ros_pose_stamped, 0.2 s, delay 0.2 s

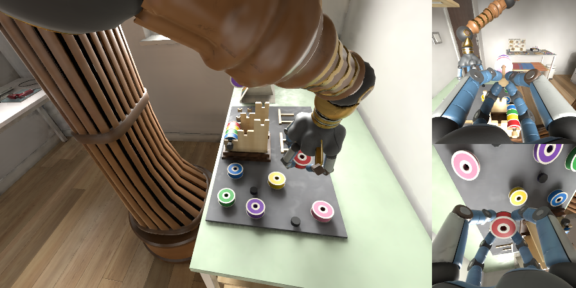R 616 -241 144, -7 27 -96, -57 78 26, 52, tips 0 -35 178, 34 0 178, -1 36 178, -37 0 178. L 440 35 336, -5 -100 0, -71 4 71, 16, tips 0 17 179, 19 0 179, 0 -18 179, -18 0 179. Base. Camera 470 -690 602, -17 73 -66, 99 13 -11
right_pose: {position: {x: 0.6162, y: -0.2411, z: 0.1442}, orientation: {x: -0.303, y: 0.942, z: 0.142, w: 0.007}}
right_gripper: {position: 0.0515}
right_thumb: {thumb_x: 0.0000, thumb_y: -0.0355, thumb_z: 0.1781}
right_index: {index_x: 0.0339, index_y: -0.0002, index_z: 0.1784}
right_middle: {middle_x: -0.0006, middle_y: 0.0357, middle_z: 0.1779}
right_ring: {ring_x: -0.0369, ring_y: 0.0000, ring_z: 0.1782}
left_pose: {position: {x: 0.4404, y: 0.0353, z: 0.3363}, orientation: {x: 0.646, y: -0.289, z: 0.253, w: 0.659}}
left_gripper: {position: 0.0156}
left_thumb: {thumb_x: 0.0000, thumb_y: 0.0168, thumb_z: 0.1789}
left_index: {index_x: 0.0187, index_y: -0.0002, index_z: 0.1790}
left_middle: {middle_x: 0.0000, middle_y: -0.0184, middle_z: 0.1791}
left_ring: {ring_x: -0.0176, ring_y: -0.0002, ring_z: 0.1790}
base: {forward: 0.0000, left: 0.0000, turn_left: 0.000}

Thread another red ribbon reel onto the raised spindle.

right_pose: {position: {x: 0.5659, y: -0.2251, z: 0.1963}, orientation: {x: -0.222, y: 0.920, z: 0.323, w: 0.005}}
right_gripper: {position: 0.0368}
right_thumb: {thumb_x: 0.0000, thumb_y: -0.0250, thumb_z: 0.1736}
right_index: {index_x: 0.0172, index_y: -0.0004, index_z: 0.1713}
right_middle: {middle_x: 0.0003, middle_y: 0.0211, middle_z: 0.1717}
right_ring: {ring_x: -0.0208, ring_y: -0.0001, ring_z: 0.1717}
left_pose: {position: {x: 0.4406, y: 0.0349, z: 0.3364}, orientation: {x: 0.645, y: -0.288, z: 0.253, w: 0.660}}
left_gripper: {position: 0.0008}
left_thumb: {thumb_x: 0.0020, thumb_y: 0.0018, thumb_z: 0.1699}
left_index: {index_x: 0.0067, index_y: -0.0005, index_z: 0.1728}
left_middle: {middle_x: -0.0001, middle_y: 0.0054, middle_z: 0.1643}
left_ring: {ring_x: -0.0046, ring_y: -0.0012, ring_z: 0.1721}
base: {forward: 0.0000, left: -0.0002, turn_left: 0.000}
